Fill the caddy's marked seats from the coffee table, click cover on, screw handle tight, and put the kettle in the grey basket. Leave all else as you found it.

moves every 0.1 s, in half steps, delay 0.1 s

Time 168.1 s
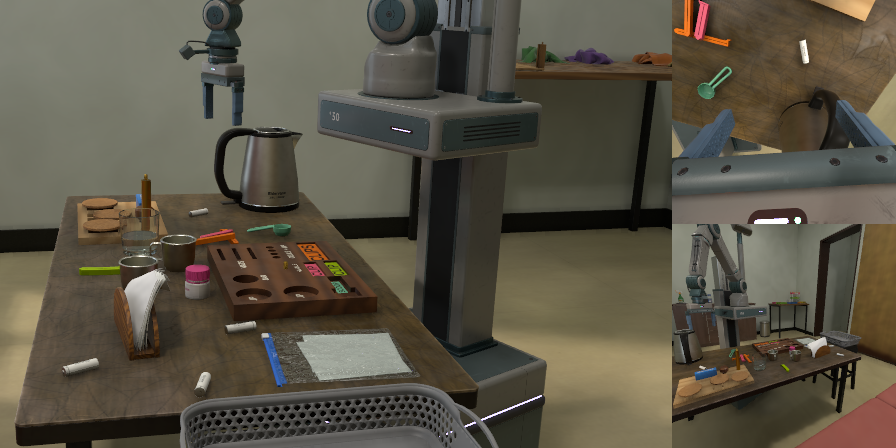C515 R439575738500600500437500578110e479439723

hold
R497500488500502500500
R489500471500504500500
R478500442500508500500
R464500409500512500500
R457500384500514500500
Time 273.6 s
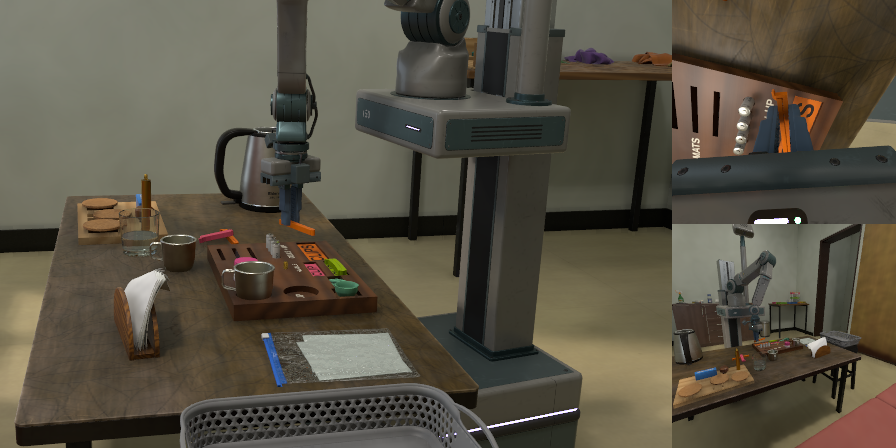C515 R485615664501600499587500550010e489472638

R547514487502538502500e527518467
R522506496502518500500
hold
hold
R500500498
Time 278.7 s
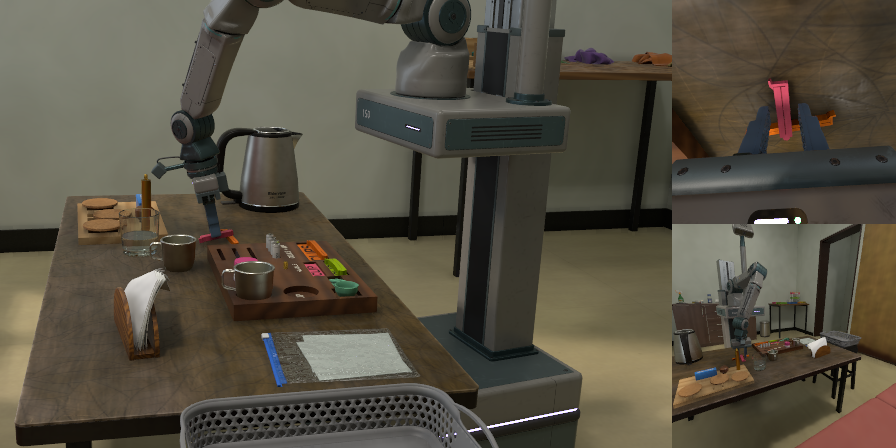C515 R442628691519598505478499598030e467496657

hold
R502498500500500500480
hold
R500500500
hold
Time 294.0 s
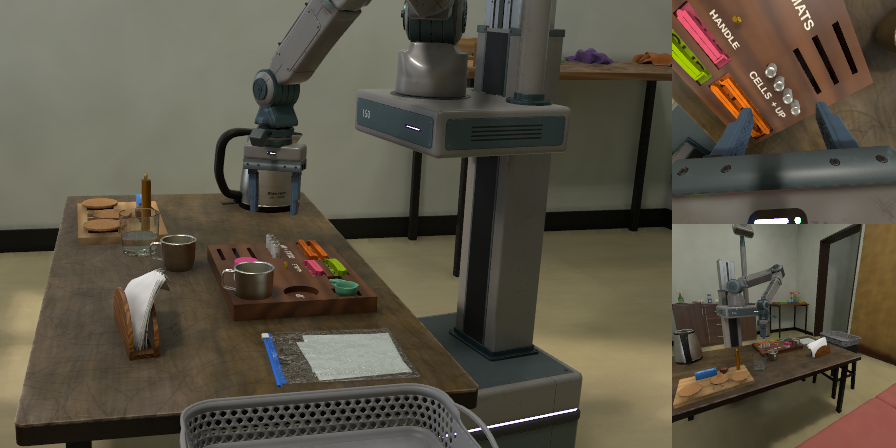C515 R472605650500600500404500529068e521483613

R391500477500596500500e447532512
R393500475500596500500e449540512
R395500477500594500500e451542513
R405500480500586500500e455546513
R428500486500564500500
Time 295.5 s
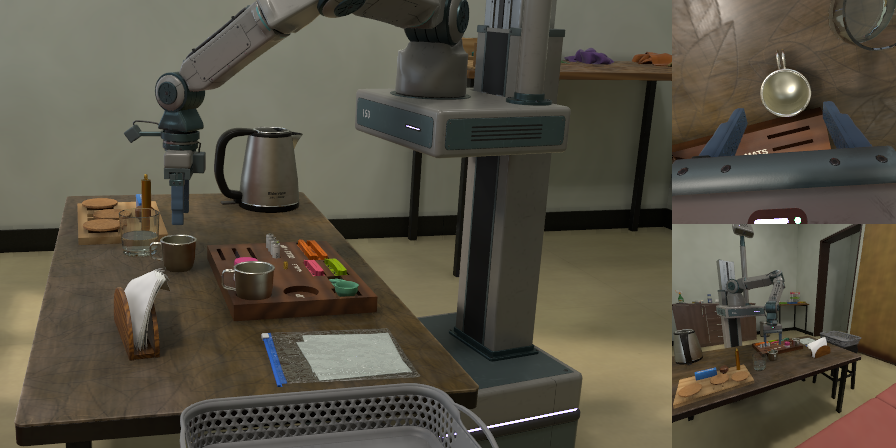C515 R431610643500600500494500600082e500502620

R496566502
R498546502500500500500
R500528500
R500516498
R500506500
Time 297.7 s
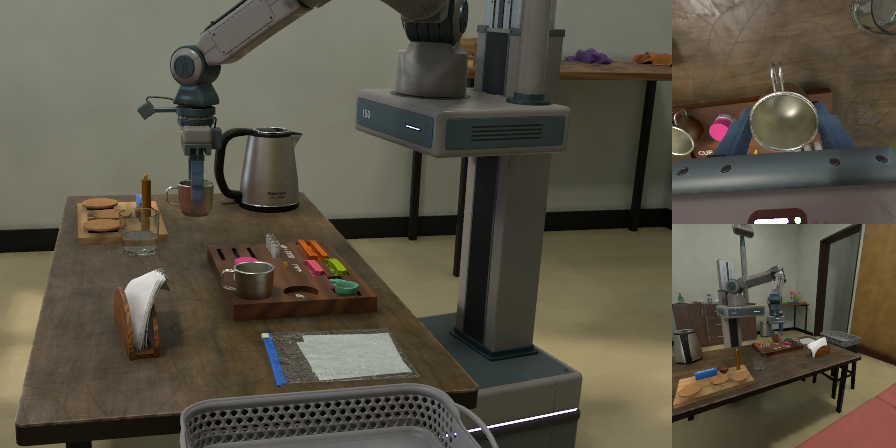C515 R445593631500600500469500595063e517485614

R608496416500450500500e598470479
R608500416500450500500e593474486
R608500416500450500500e593480490
R608502416500450498500e592482494
R606506418500452498500e584492497
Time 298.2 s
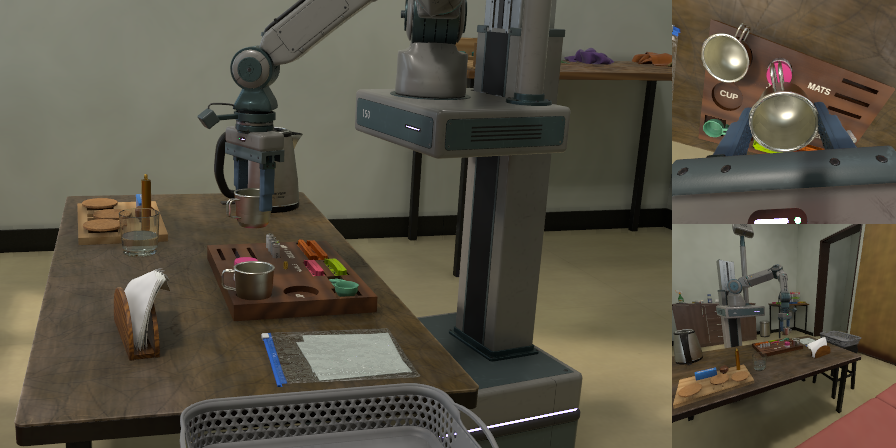C515 R474593608500600500430500571063e543479610

R593526428500458500500
R574548442500464500500
R546572463500478500500
R520580482500490500500e498556482
R506566495e488552485
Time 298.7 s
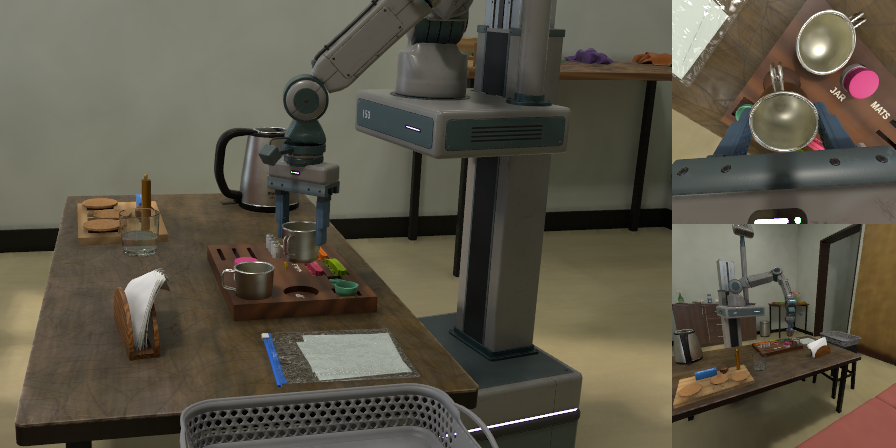C515 R490607595500600501413499550063e553487607

R500544500e487534491
R498520500e494514497
hold
hold
hold
R500510500500500498500
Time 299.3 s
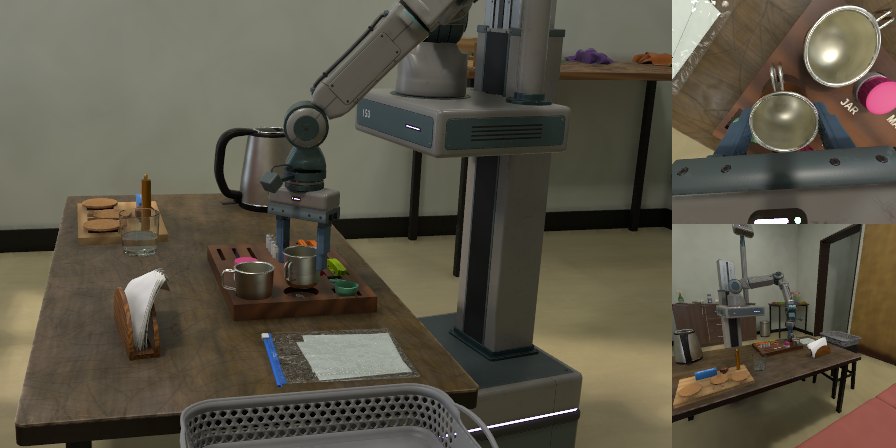C515 R490613595500600501413500550063e551491606

R500520498502500496500
R500520498
R498514500
R498512502
R500514500
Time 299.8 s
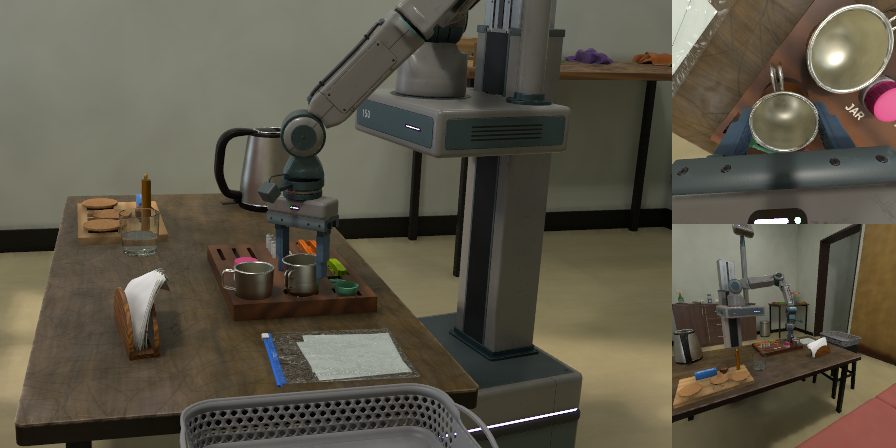C515 R490617595502600501413501550063e549495606

R500512498
R500506500
R500504500
hold
hold
R500504500500500500510
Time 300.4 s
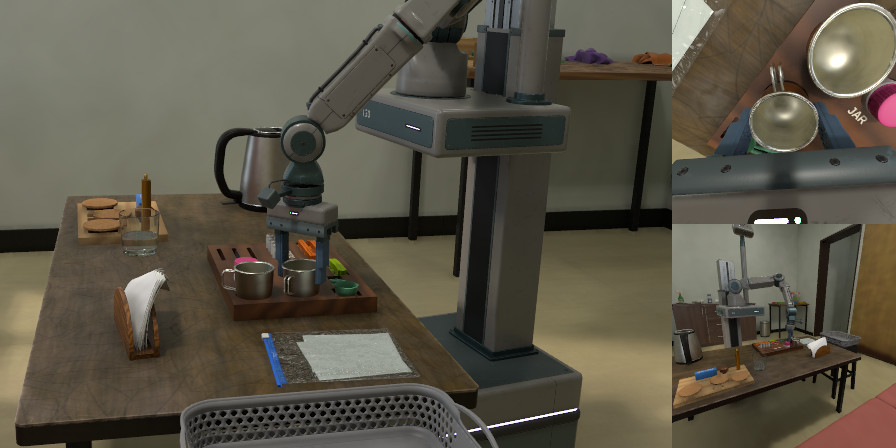C515 R490619594501600501414501550063e549495605

R500504500500500500509
hold
hold
hold
hold
R500466502e515476504
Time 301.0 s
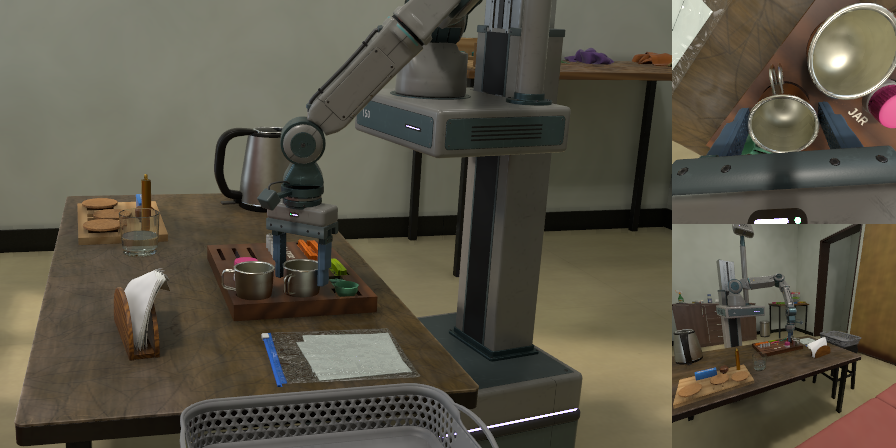C515 R490619594501600501414501550072e548496605

R498432502e519452510
R491410507498506500500e516436514
R478414518498514500520e504438516
R450440540494532505500e479458512
R420472561493548507500e453476509
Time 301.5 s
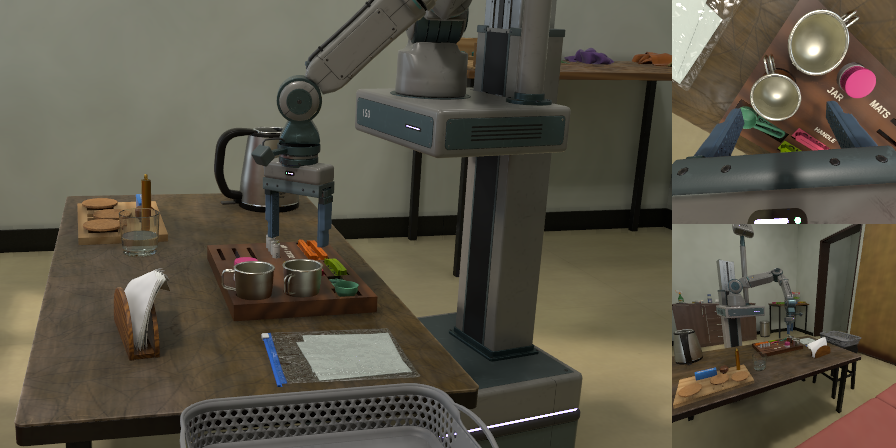C515 R487601597501600499417501556092e551484608

R400492577491560509500e432494505
R390496584489566511500e426502506
R389500586491568513500e426510506
R387500587494568515500e426518508
R389500588496566517500e431522509
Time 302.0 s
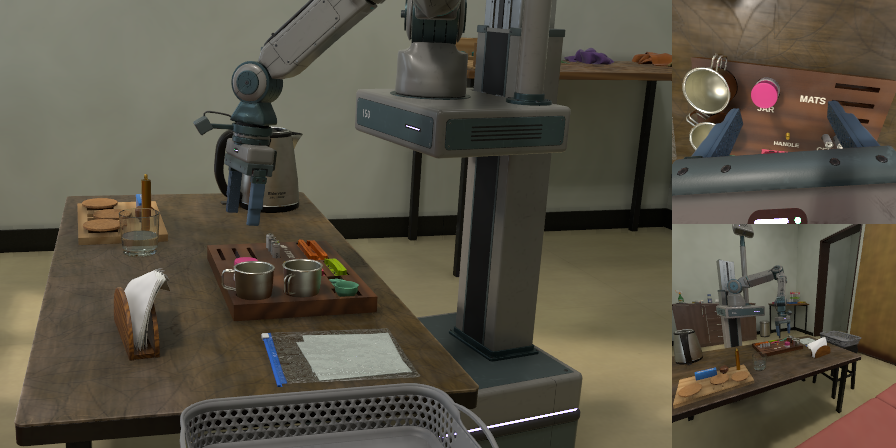C515 R460599618488599494461501592092e534482610

R389500592498566516500e429528512
R389498592500568516500e433536511
R389498590502568516500e433540513
R391498592504566516500e435548515
R391498594506566515500e435560517
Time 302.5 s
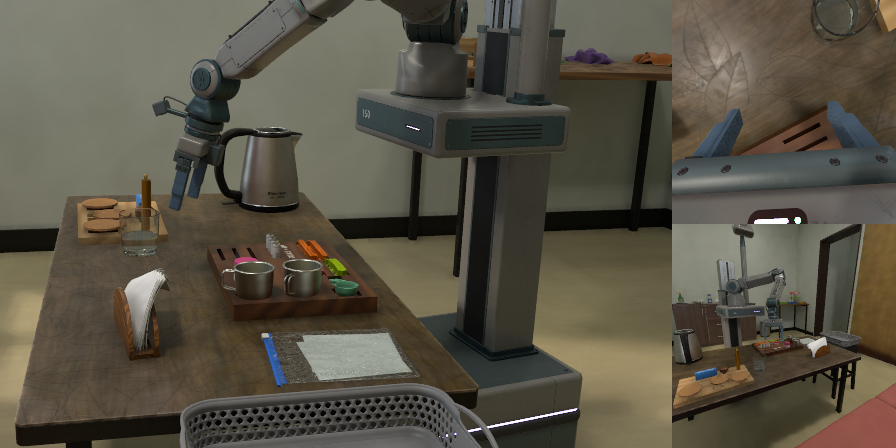C515 R428599645473596508528500596092e512493614

R393500594508568515500e434570521
R393498594507568513500e429578530
R394498596509568513500e428588538
R398498595511568513500e419588553
R401498591513566511500e411584572
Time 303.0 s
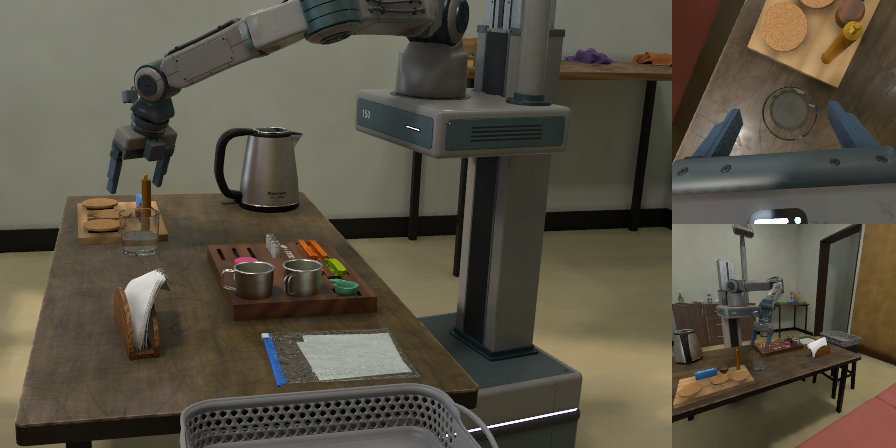C515 R402598668473591531575499566092e497510620

R407498586511562509500e407574588
R429502566509548507500
R454508543507532505500
R478528518
R493552507500504500500
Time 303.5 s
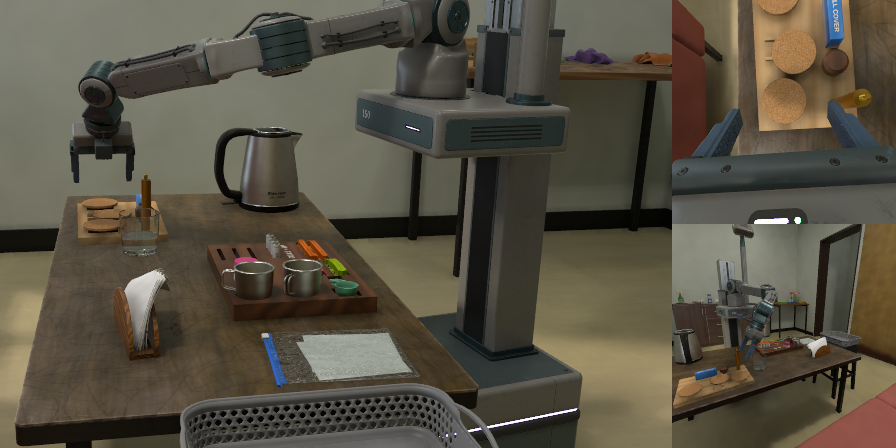C515 R384599686486587548596500528092e477526640

R500558498500500500500
R500546498
R500526498
hold
hold
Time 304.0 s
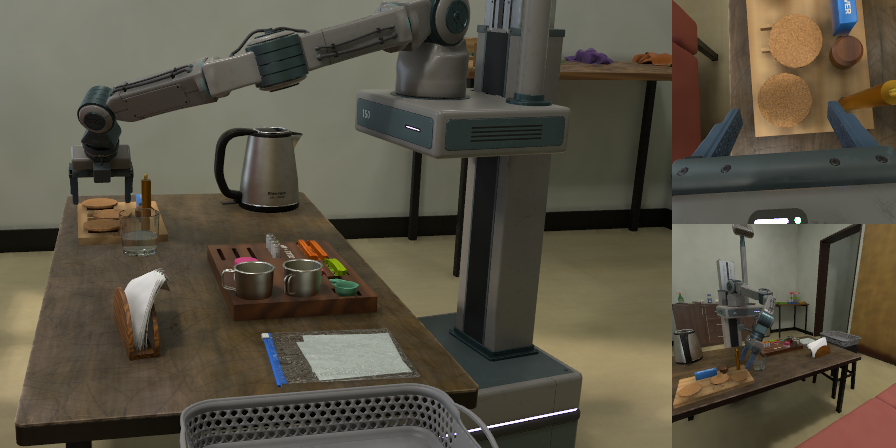C515 R384610686486587548596500528092e475533645

hold
R500510504
R499520508
R496538517
R494550521e491536531
R494554521
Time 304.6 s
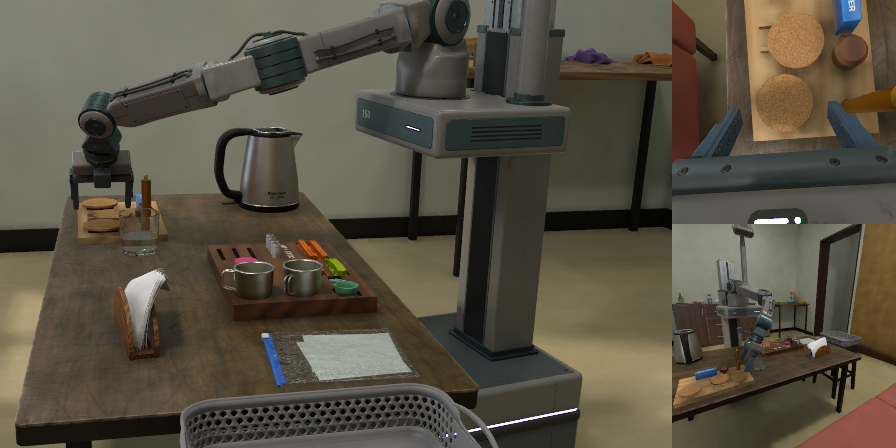C515 R383616689486587548596500528092e474538649

R494548519
R495532513
R497518508
hold
R500502500
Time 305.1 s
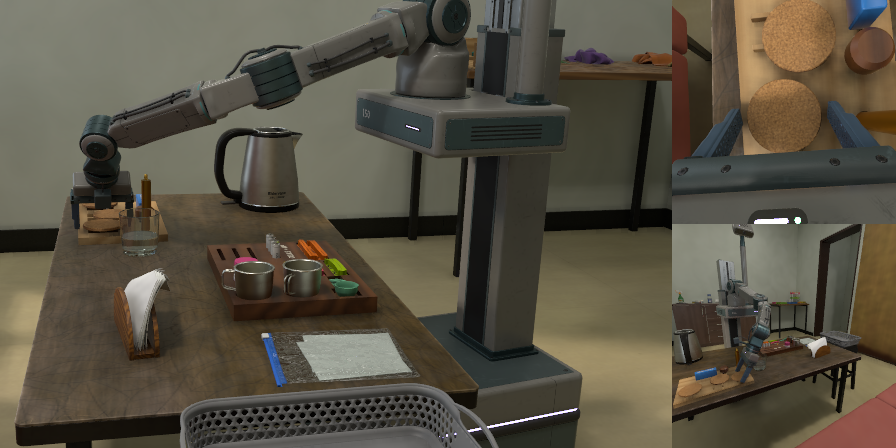C515 R382625692486587548596500528092e472542655

R500500498
R500500500500500500480
hold
hold
hold
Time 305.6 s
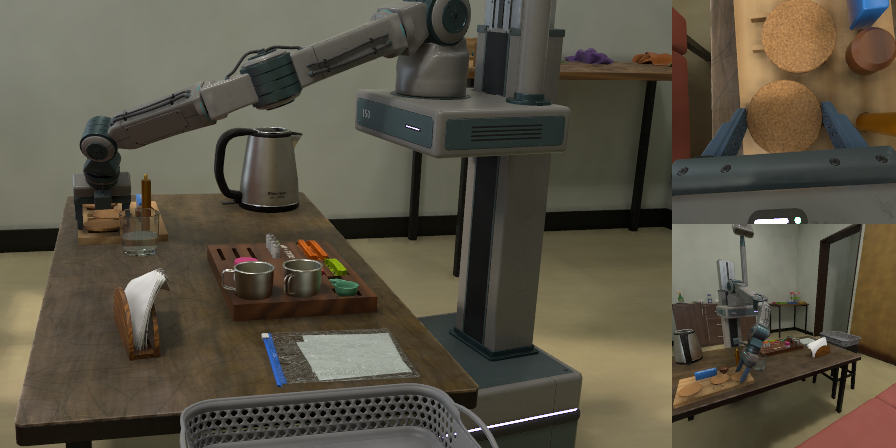C515 R382626692486587548596500528079e472542655

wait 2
R500472498
R500442498
R500416500
R502406500e510444461
R511396493496496498500e515434452
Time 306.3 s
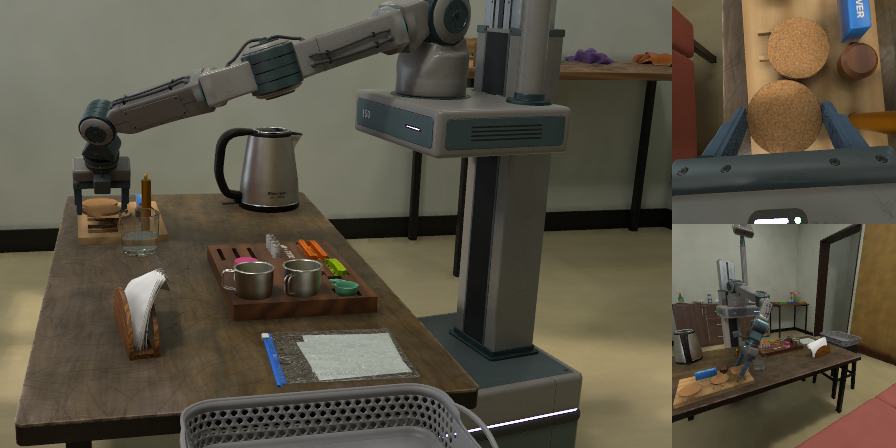C515 R382615692486587548596500528079e473536650

R524394483489486495500e522416445
R551402468477472490500e532390438
R577418451466458484500
R598446439461448476500
R606470434461442470500e527380489
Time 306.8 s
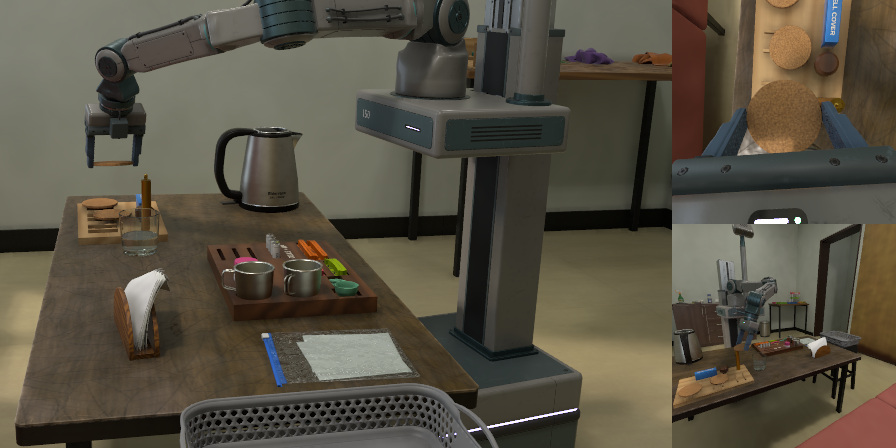C515 R395588684484595526586500551079e482502634

R610490434462440464500e518410502
R614498436466440461500
R616504437469442457500
R616512441475442454500
R615532445481442452500e500512496
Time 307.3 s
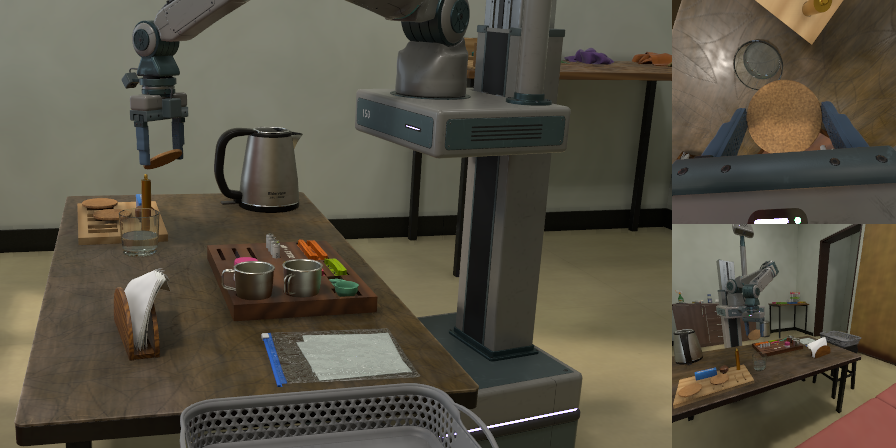C515 R424586667513599493548500588079e486485635

R613554450485442451500e499542486
R608572452491444451500e498562482
R602578457495448454500e500574480
R600580461499450456500e507586475
R593574464504452459500e515590472
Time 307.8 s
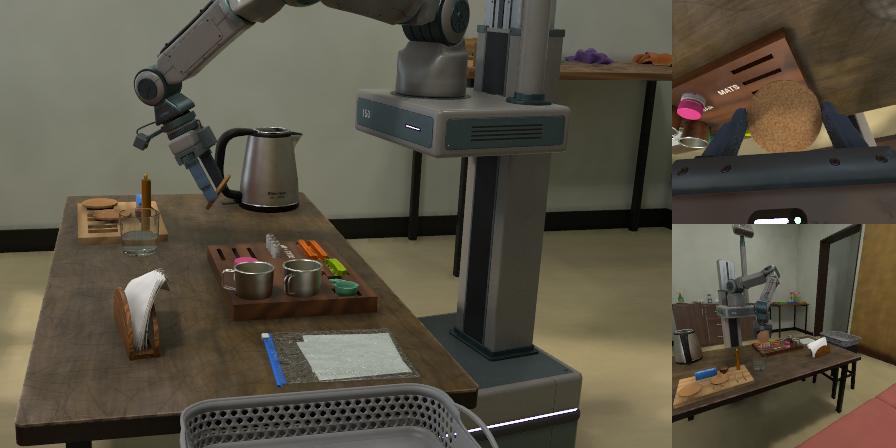C515 R453602653555583501499500600079e487501630

R571556472505462467500e518572478
R546538483504476479500e514550484
R523518493501490490500
hold
R500500502500500500500
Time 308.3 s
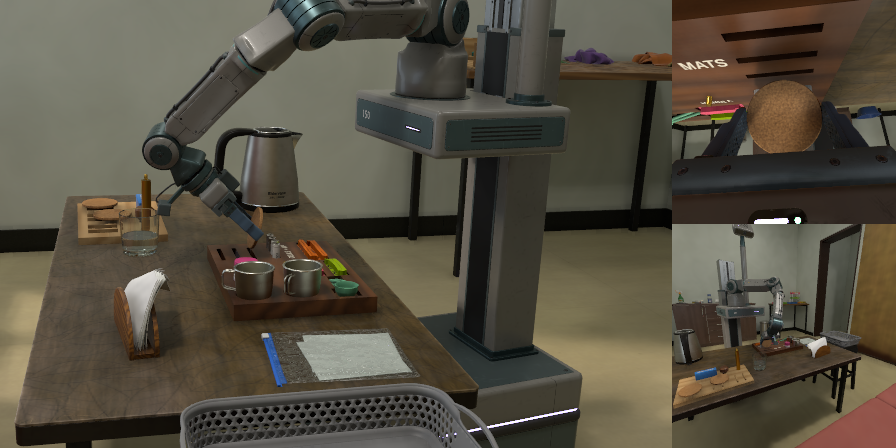C515 R467613648569570518474500597079e490512626

hold
R500502500
R500506498
R502512498
R502512500502500498500
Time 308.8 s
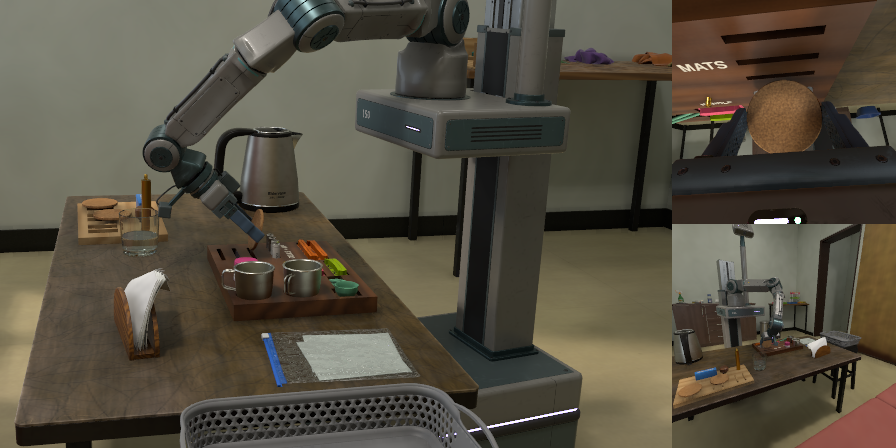C515 R467614648569570519474500597079e490513626

R502508500
R502504500500500500500
R502502500500500500500
R498502500501500494500
R494504501504500485500
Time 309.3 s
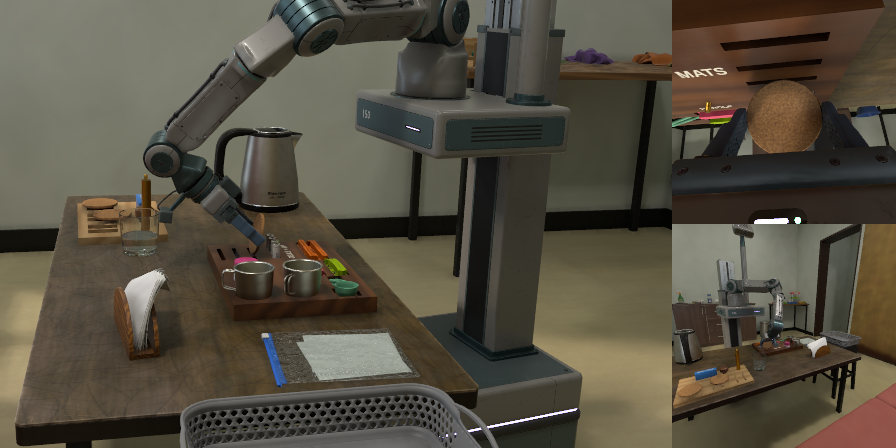C515 R467616648570568519474499597079e489514626

R492506499505500475500
R492506497507500473500
R494504499506500481500
hold
hold
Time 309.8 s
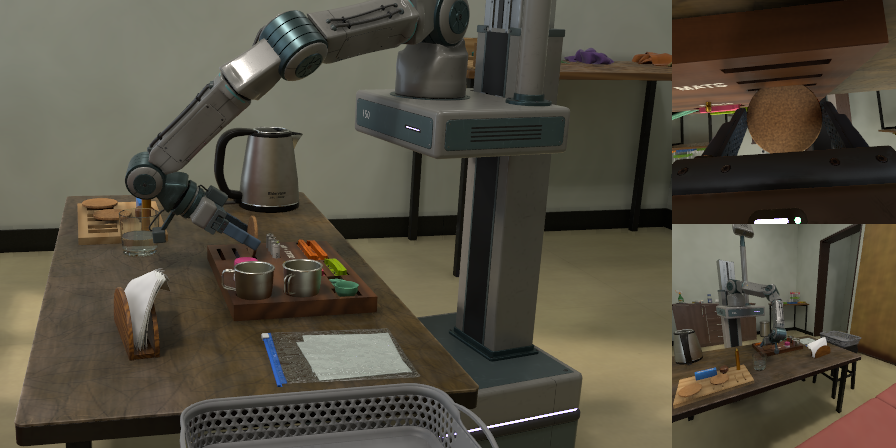C515 R466617648581554522474499597079e483526634

hold
R498506500501500494500
R498512500503500490500
R498518500
R500518500500500498513
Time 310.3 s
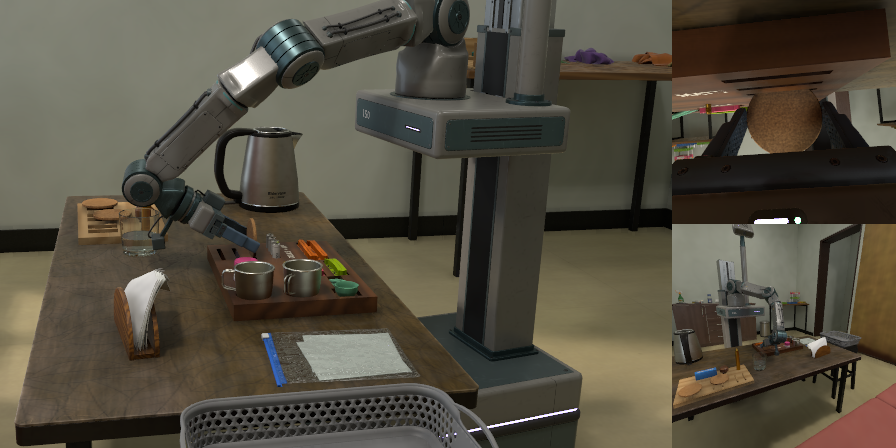C515 R465619647584550523474499597079e481530637

hold
R500504500
hold
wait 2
R500488500
R500474500
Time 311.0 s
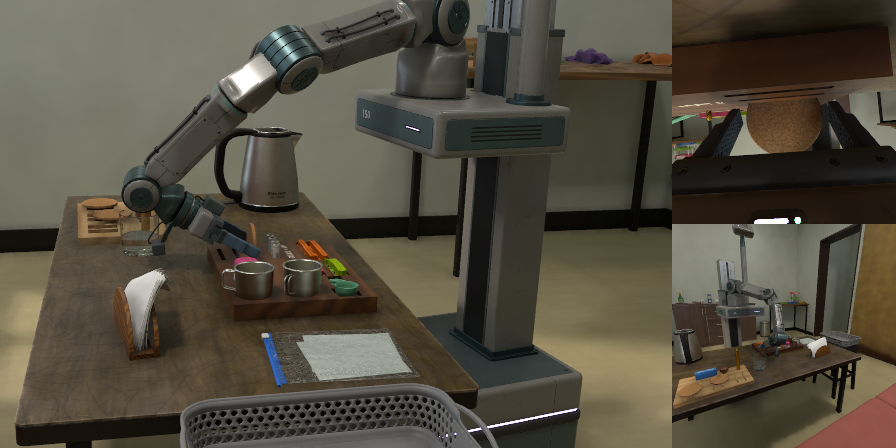C515 R465621648584550523474499597092e481531637

R498456500e508464483
R494442505498502502500e510454479
R476438519498506514500e504432483
R454442537495508527500
R432444556490512539500
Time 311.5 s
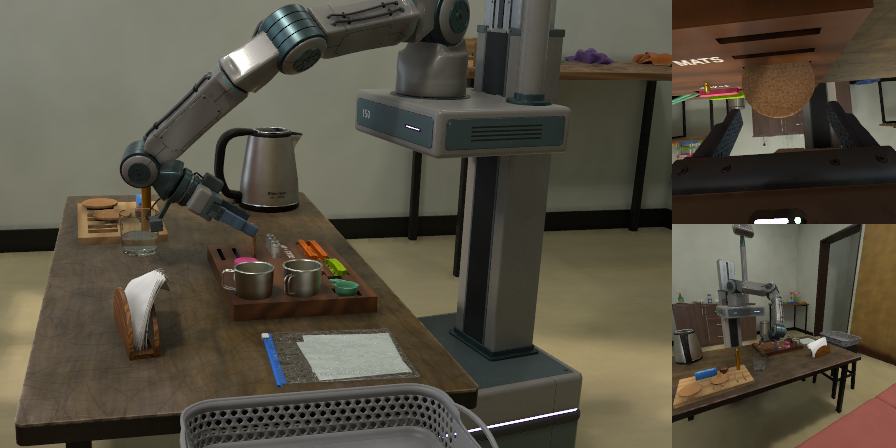C515 R462608650581556520477499597092e482516634

R415446567489516549500
R405446574492518553500e492410519
R402450577494518555500e496420521
R400460577494516557500e493434525
R396472582496518559500e489446529
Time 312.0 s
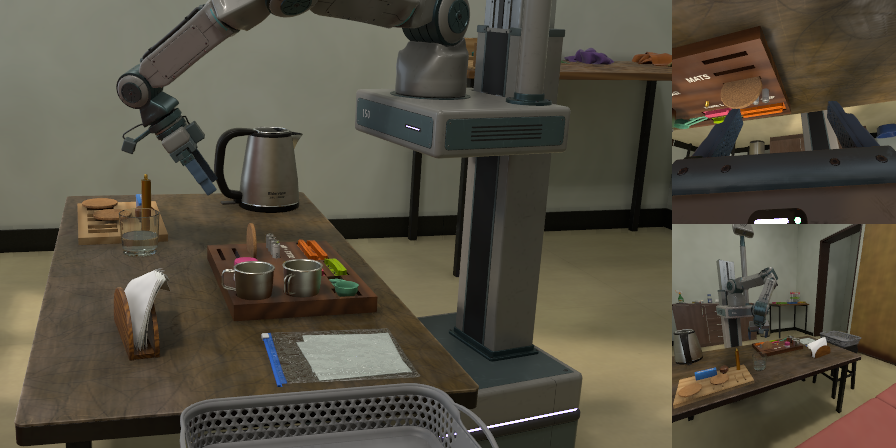C515 R439594669549587504492500600092e479493639

R392486584498520561500e485460532
R390496584500518560500e484470534
R391502586503518562500e480484534
R391502586505518562500e480490534
R391502586507518562500e476496539
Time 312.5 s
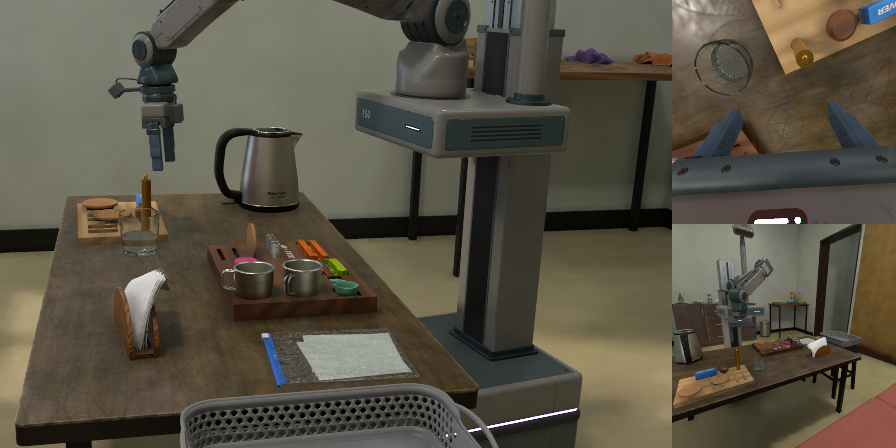C515 R413591689502600500507500600092e475487647

R395508586506518560500e472504543
R410526576508516551500e468524542
R430550560508514541500e469548531
R457572533505508526500e476566517
R481582512503502512500
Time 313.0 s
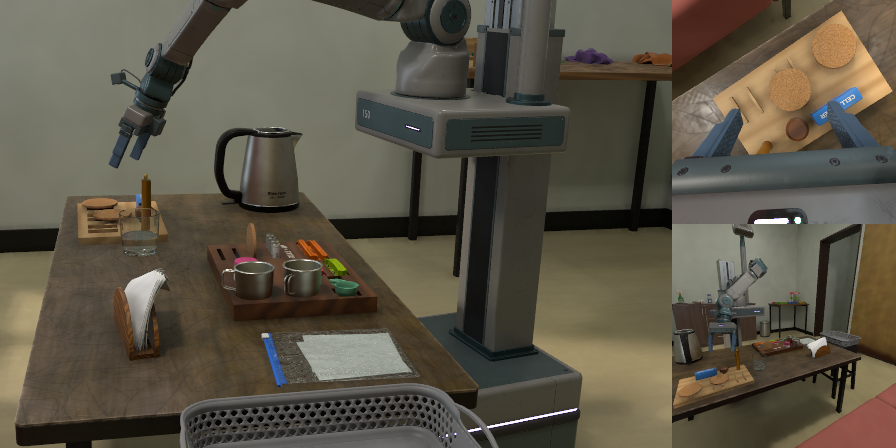C515 R388598712454588511524500597092e466494658

R494568499500500504500
R498546496
R500522496
hold
R500500498
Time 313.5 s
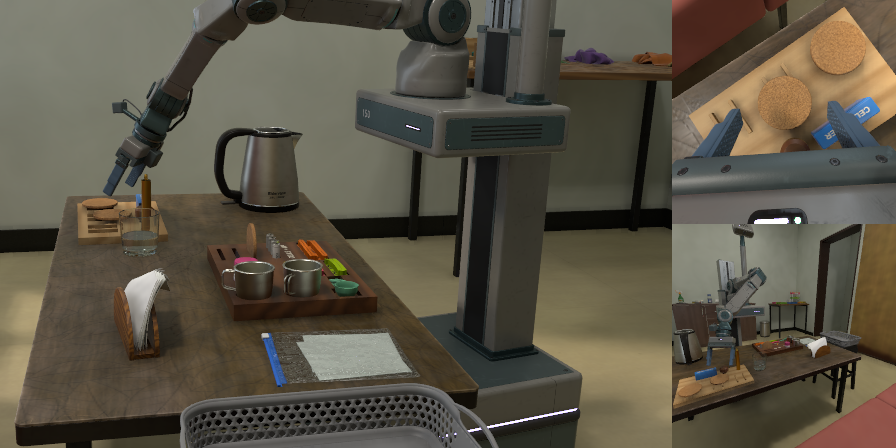C515 R386611712452587512524500597092e465503659

hold
R500502500
R498508500
R494520501
R486538503
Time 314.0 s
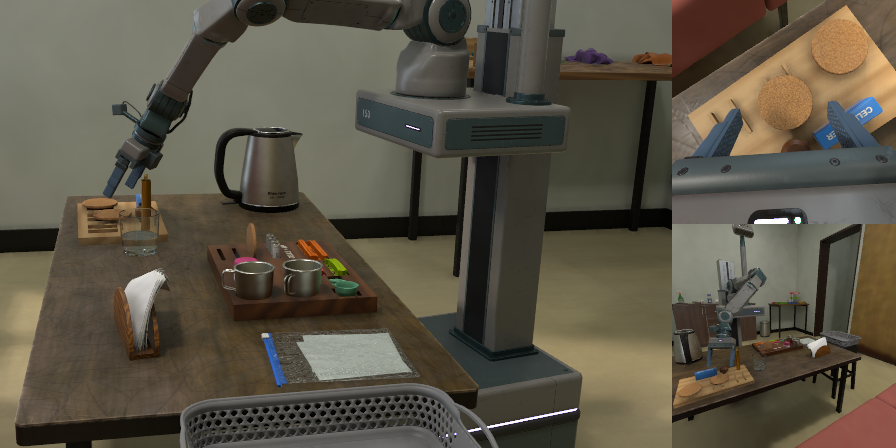C515 R386612712451587512524500597092e464505659

R483552506
R481554506
R484548504
R488534503
R494518501
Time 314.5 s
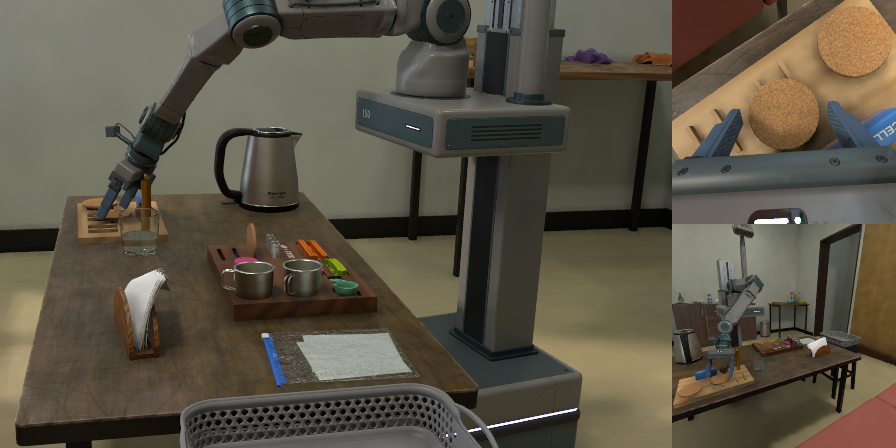C515 R382625714452587512524500597092e462516665

R498506500
hold
hold
R500500500500500500480
hold
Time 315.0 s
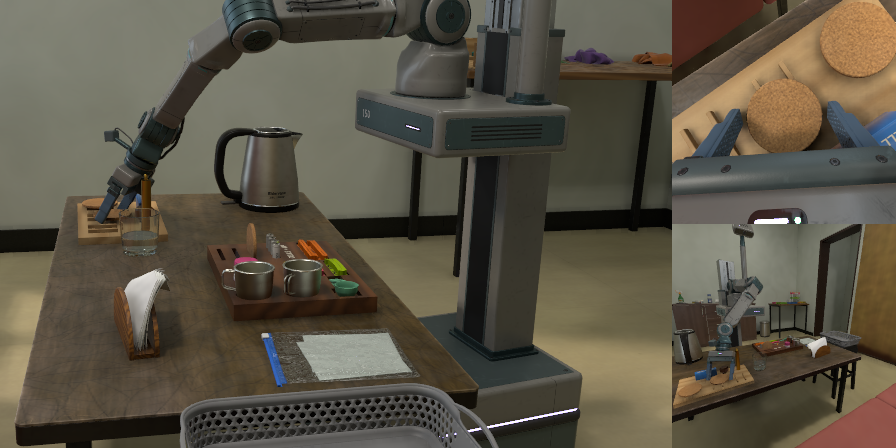C515 R381626714452587512524500597080e462516665

hold
hold
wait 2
R500472502500500500504
R500440502
R500414500
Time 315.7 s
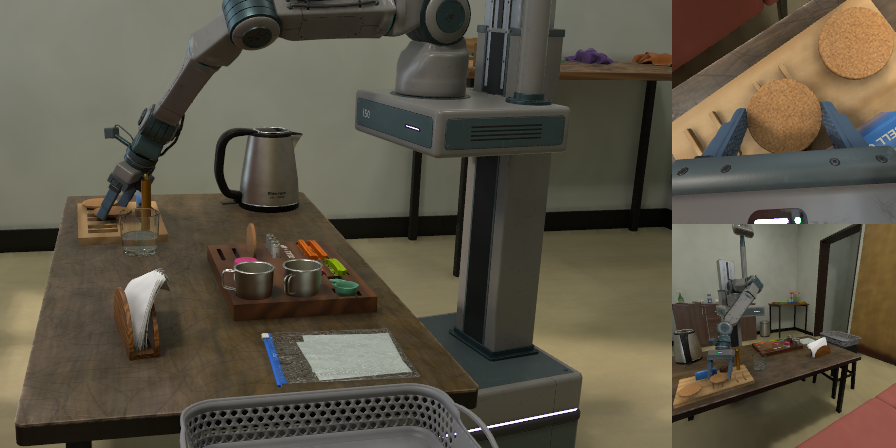C515 R381622714451587512524500597078e462515665

R502404498e510428483
R511396489499498494500e518418478
R527396475499496486500e525410475
R551404454495490474500e535414466
R575420434494486464500e542428457
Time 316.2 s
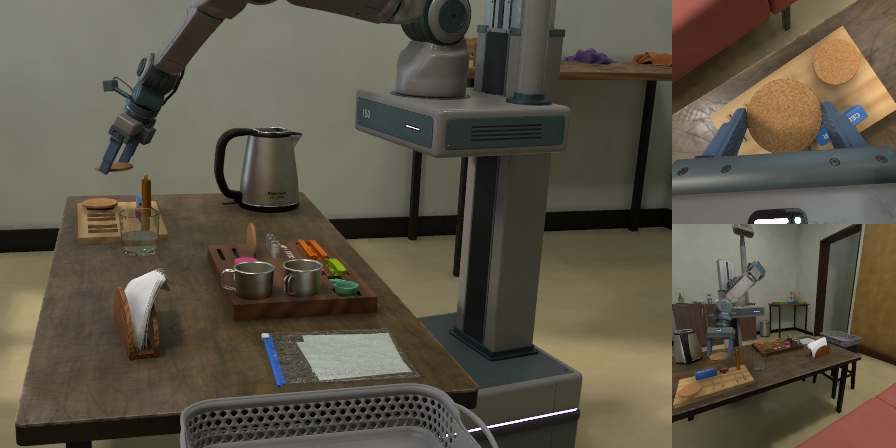C515 R387594709459591508520500598079e468490658

R596446417493484454500e543450451
R607470410494482448500e541472449
R613488405496480446500e537488450
R615498405498480444500e533502452
R615510405498480444500e529514455
